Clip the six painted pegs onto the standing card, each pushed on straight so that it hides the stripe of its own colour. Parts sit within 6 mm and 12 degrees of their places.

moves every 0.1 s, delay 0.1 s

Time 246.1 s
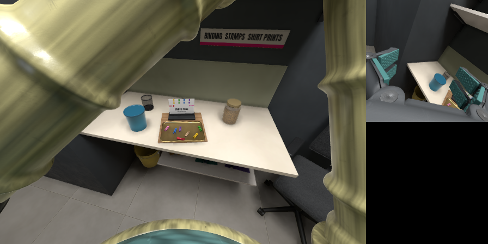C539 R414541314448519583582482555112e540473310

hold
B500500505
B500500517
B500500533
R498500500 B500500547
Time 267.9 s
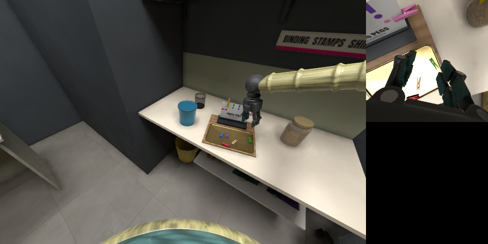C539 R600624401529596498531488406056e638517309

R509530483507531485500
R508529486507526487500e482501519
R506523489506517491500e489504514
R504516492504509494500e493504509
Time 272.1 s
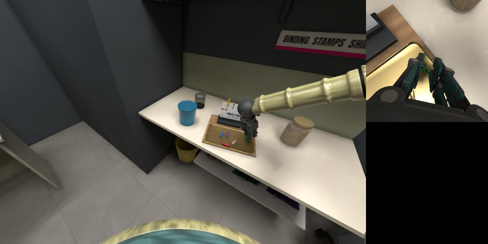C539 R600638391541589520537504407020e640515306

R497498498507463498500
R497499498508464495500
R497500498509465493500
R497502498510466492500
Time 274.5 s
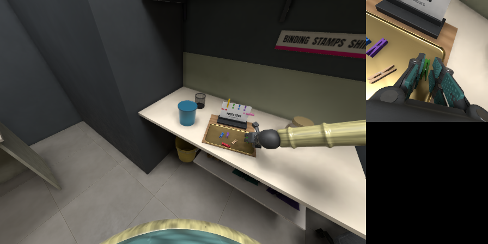C539 R600645390513571569598500481010e661530285

R499500499
hold
hold
hold
R499491501500499499500
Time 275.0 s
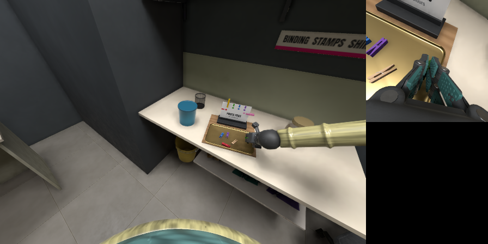C539 R600645390513571569598500481007e661530285

R499482501499496497500
R497475504497487491500
R495473508495477485500
R494474510495470481500
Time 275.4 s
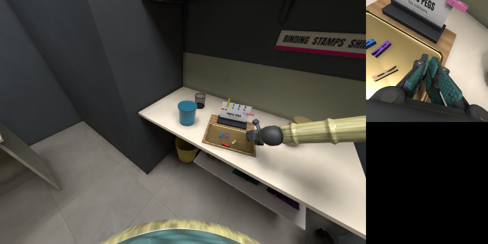C539 R599637391510572569599490495007e655517283

R494476511495467479500
R496478512496465479500
R495478513497463479500
R495479513498463479500
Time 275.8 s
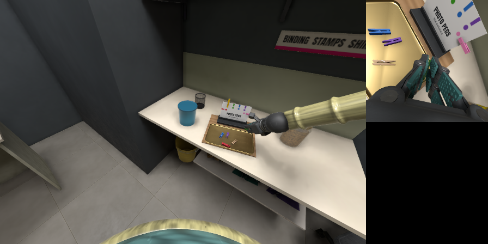C539 R597627396498575566581463545007e634492287

R496480514499463479500
R496482514501462480500
R496483514503462481500
R497484515505461482500
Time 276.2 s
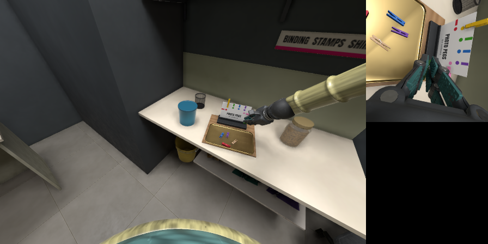C539 R596618402485579560528445579007e620482290

R497485515506461482500
R497486515507461483500
R496486516508461484500
R497487516510461485500e529522498
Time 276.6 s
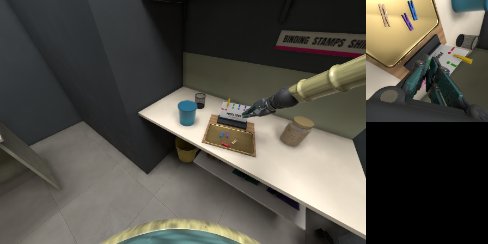C539 R594612409472580554465440572007e624486290

R497487517511461485500e534528498
R497488517513462486500e536533500
R497489517514462488500e535536502
R497490517515462489500
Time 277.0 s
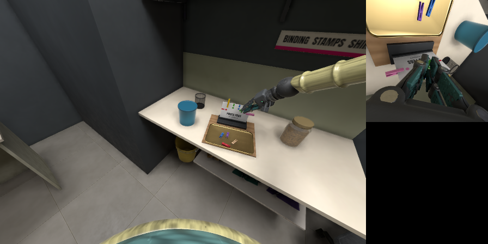C539 R593607417460579546421445526007e638499290

R498492518517461489500
R498493519518462490500
R498494519519462491500
R497495520520463492500
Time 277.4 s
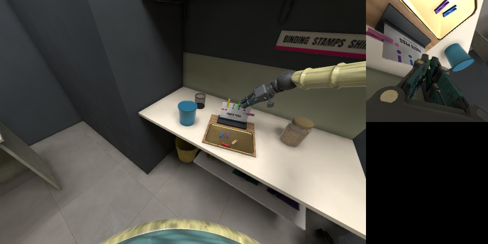C539 R592604425448577538416461464007e650518294

R497497520521463493500
R497500519520467494500
R497501517519471495500
R497502513515478497500
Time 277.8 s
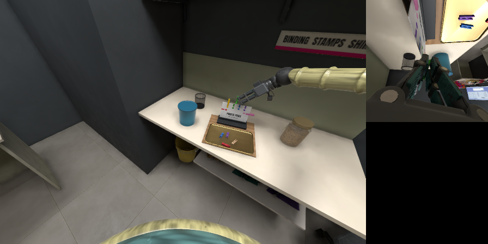C539 R591603433438573529446487417007e652533303

R498504508510486499500
R498503504505493500500
hold
hold
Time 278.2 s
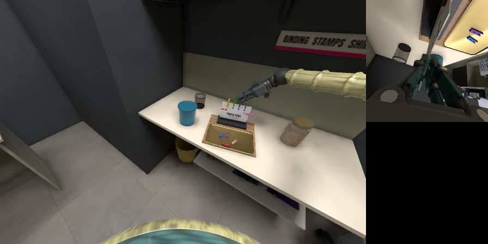C539 R591605437434571526463499407007e652538306

hold
hold
R500506500500500499500
R500512500
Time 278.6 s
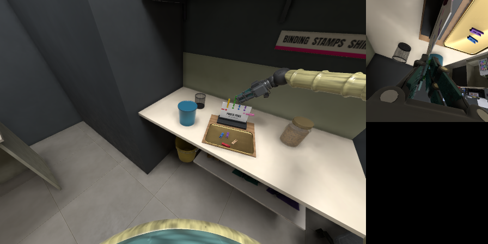C539 R591605437434571526462499407007e652538306

R499515500
R500514499
R500510499
R499505500500500500521
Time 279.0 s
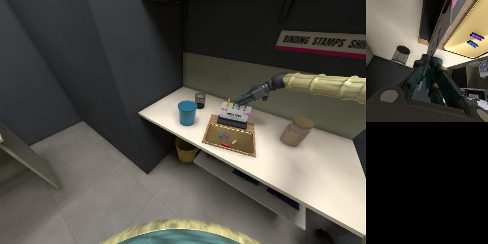C539 R591611436435571526462499407007e652540307

hold
R499500500
hold
hold
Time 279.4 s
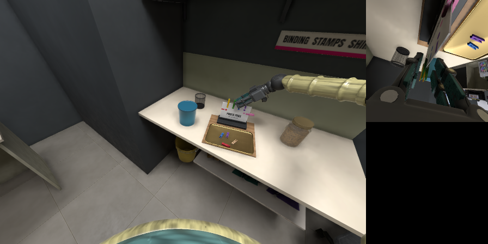C539 R591612436435571526463499407028e652541307

hold
R499490500
R499480498499501500500
R498476492495504500500
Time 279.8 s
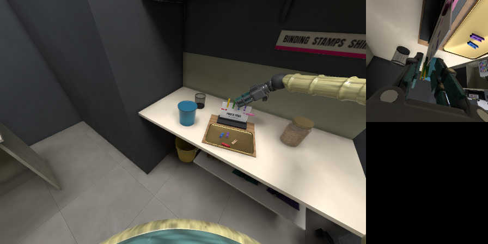C539 R591608436435571526462499408028e652539306

R496480485488507500528
R493486476478513500500
R489494468471518499500e488469495
R487501464467521497500e484467497
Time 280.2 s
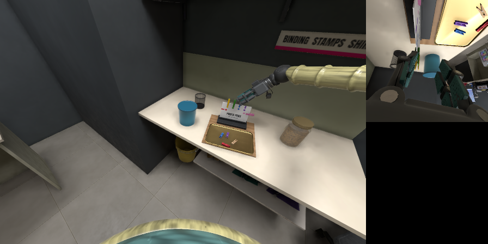C539 R589602427439577516445473421056e649527303

R486507462465523495500e479465501
R484512462466524493500
R483517463467524492500
R482520464468524490500
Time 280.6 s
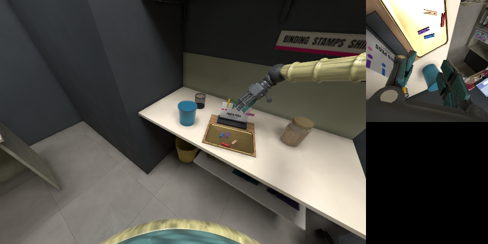C539 R582607410447585496421449467056e639512304

R482524464469525488500
R481528464472525486500
R481531465473524485500
R481535466475523484500
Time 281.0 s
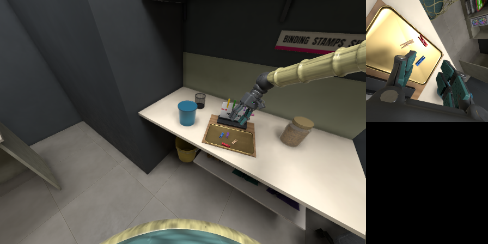C539 R574618395458588477410462521056e622500311

R481539468477522483500
R482538472481520484500
R484536477485517486500e462501524
R489527485491511491500
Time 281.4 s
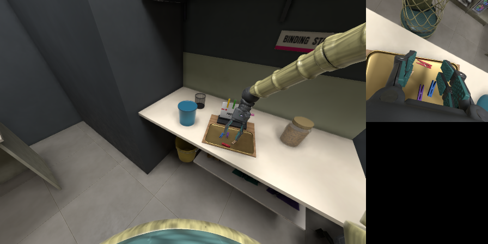C539 R566635383469587462417494555056e603498323

R494519491495506495500
R498509496498503497500
R499502499499501499500
R499499500
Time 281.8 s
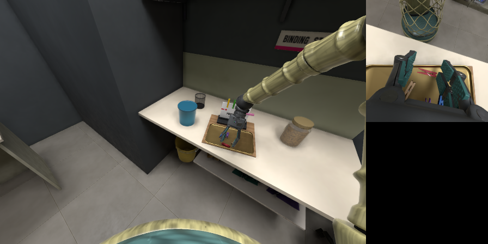C539 R565640381471586459420501560056e599499326

hold
hold
R498502501
R496504502501499500500
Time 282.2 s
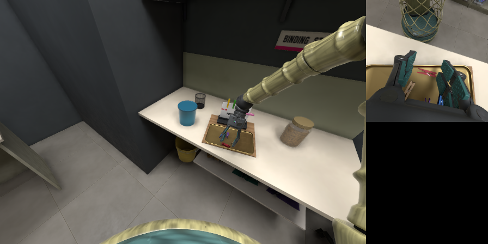C539 R564640381470586459420501560056e598499327

R496506503
R497506502
R498508501
R499509500
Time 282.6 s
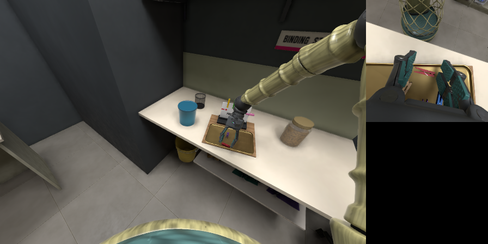C539 R563643382471587460419501559056e597501329

R500507500
R500504500
R500502500
hold
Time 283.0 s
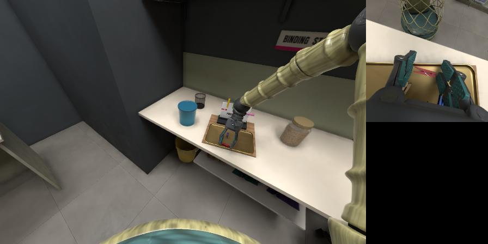C539 R563646382471587460419501559056e597503330

R500499500500500500491
hold
hold
hold
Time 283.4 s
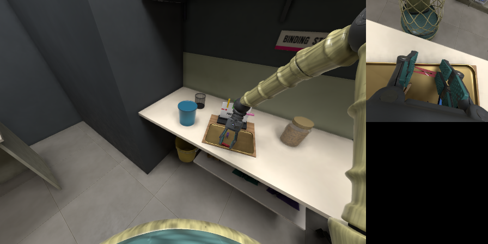C539 R563646382471587460419500559050e598503330

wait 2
R499492500
R499485501500502500500
R497483504501509498500
R494486508502517497500
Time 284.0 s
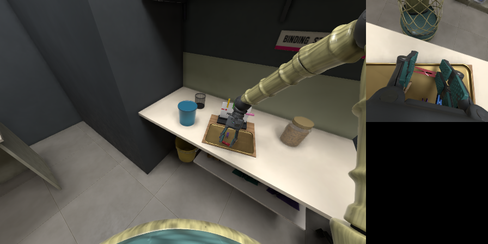C539 R563641383469587462423501564050e597499327

R491490512503525496500
R489494515504532496500
R489496518503537497500
R489499518502538499500
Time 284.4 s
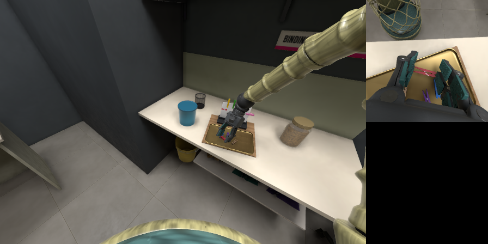C539 R559638389462591482460501592050e593493323

R488502519502538501500
R488504519502538503500
R489506518501535505500
R490507515500530506500
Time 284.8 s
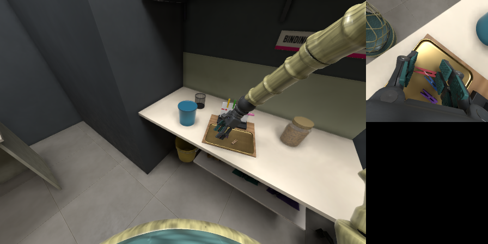C539 R554639398455589507515499599050e593491322

R493509511500521505500
R495511506500512503500
R497511503501505502500
R499509501501502501500
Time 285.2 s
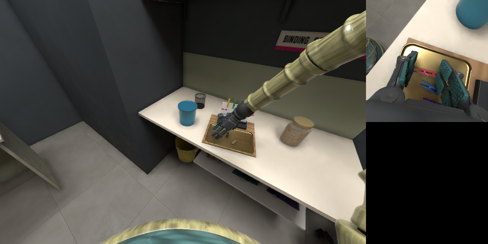C539 R552644401454587518536500593050e597495323

R500506500
R500504499500500500510
R499501500500500499508
R499500500
